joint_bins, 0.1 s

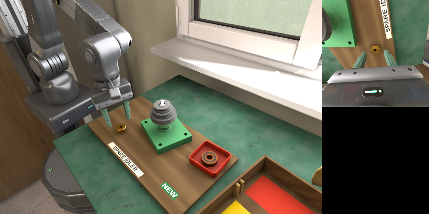R joints -6 32 92 0 56 -155, 522 -16 66, 0 0 -100, -33 -94 0, 53. Torso joints 320. Camera 983 -280 482, -57 56 -60, 75 66 -9

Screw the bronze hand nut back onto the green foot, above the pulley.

128 129 128 128 127 128 124 128
